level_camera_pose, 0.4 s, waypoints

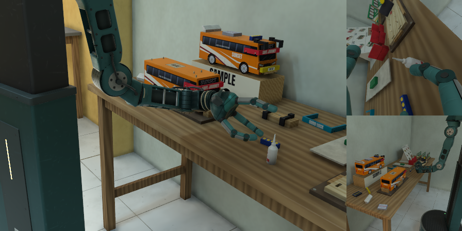R 244 400 941, 73 42 -53, -33 91 26, 117, tips 0 -85 152, 17 10 152, -83 48 146. Base. Camera 481, 1 36 93, 100 -3 0
R561600485573542447467591526117t500500500i500500500m500500500 B500500500

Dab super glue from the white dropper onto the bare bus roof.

R562602484574542447466591525116
